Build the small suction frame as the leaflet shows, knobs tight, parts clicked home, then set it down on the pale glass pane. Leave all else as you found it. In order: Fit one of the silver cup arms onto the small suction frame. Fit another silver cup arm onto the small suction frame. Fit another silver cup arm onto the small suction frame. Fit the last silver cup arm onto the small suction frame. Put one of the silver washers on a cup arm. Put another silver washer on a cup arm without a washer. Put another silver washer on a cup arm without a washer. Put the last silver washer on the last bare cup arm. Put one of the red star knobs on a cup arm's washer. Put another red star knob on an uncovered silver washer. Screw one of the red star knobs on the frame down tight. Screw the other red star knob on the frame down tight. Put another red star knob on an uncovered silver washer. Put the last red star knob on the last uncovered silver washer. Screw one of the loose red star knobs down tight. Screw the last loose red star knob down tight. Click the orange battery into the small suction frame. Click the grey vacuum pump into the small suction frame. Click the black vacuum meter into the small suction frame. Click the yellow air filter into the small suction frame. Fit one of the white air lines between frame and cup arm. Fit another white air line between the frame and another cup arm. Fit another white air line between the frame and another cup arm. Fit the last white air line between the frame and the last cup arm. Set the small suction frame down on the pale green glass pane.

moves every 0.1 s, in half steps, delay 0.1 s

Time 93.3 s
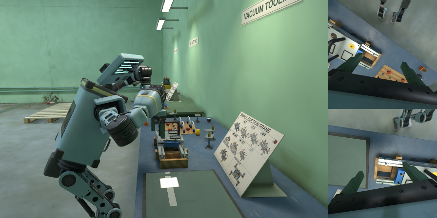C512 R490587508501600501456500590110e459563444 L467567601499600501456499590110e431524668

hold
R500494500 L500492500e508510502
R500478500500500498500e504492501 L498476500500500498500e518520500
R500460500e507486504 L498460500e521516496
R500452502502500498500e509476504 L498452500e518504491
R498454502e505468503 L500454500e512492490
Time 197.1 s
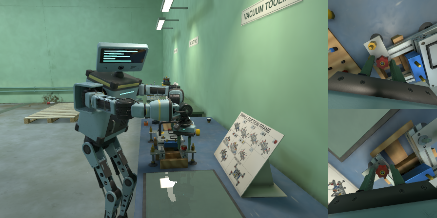C512 R525611515500600499401501515043e448556512 L516614603501600502459502409043e518554679

R500498500500478500500
hold
hold
R500500498500500500460 L500500500500500500460
R500500498500500500460 L500500500500500500460
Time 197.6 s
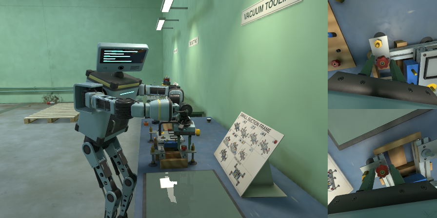C512 R525611514501600499400501505035e448556512 L516613603501600502469502405035e518554679

R500500500500500500465 L500500500500500500465
hold
R500500500500508500500 L500500500500508500500
R500500500500544500500 L500500500500544500500e500492500
R500500500500584500500 L500500500500584500500
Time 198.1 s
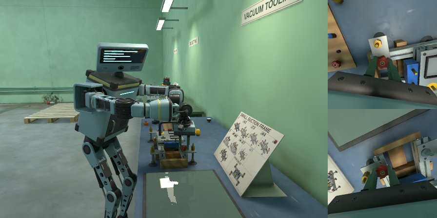C512 R525611514500600499402501519028e448556512 L516613603501600502456502410028e518553679

R500500500500602500500 L500500500502602500500
R500500500500604498500e500500498 L500500500502604500500
R502500500500604498500 L500500500502604500500
R502500500500606500500 L500500500502606500500
R502500500498606500500 L500500500502606500500
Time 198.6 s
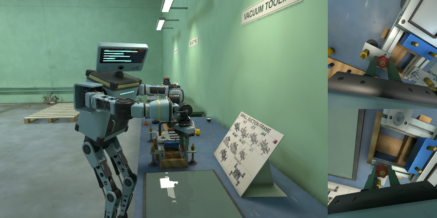C512 R525611514500600500461500592028e448557512 L516613603501600501401501486028e518553680

R502500500498606500500e498498498 L500500500504606501500e499490496
R502500500498606500500 L500500500504606501500
R502500500498606500500 L500500500504606501500
R502500500498604500500 L500500500502604500500
R502500498498604500500e500498502 L500500500502604500500
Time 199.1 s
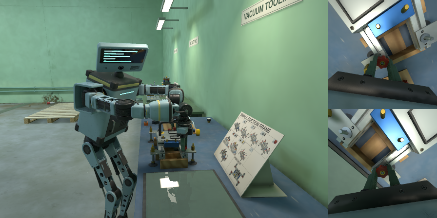C512 R525611515500600500556500583028e448557512 L516613603501600501434500575028e518552680

R500500498498606500500 L500500500502606500500
R500500498498606500500 L500500500504606501500
R500500498498606500500 L500500500504604499500
R500500498498606500500e502498500 L500500500504604499500e501492496
R500500498498606500500 L500500500504606501500
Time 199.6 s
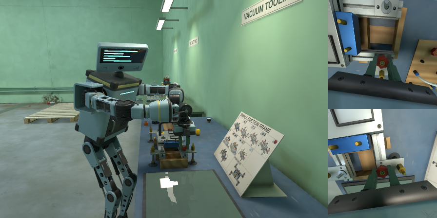C512 R525611515501600500600499498028e448558512 L516614603501600501526499596028e518551680

R500500498498602500500 L500500500504604501500
R500500498498586502500 L500500500502588498500
R500500498498570502500 L500500500502568498500
R500500498498556500500 L500500500502556498500
R500500500500546500500e500496498 L500500500502546498500
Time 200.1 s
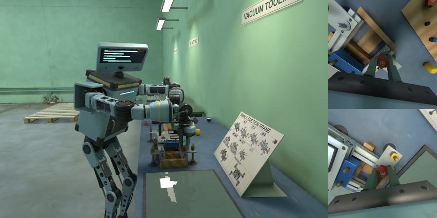C512 R525611515501600500573499432028e448559513 L516614603501600501584499554028e518551680

R500500500500528500500 L500500500502528498500e501492496
hold
L498500500
hold
hold
R500500500500524500500 L498500500500516500500
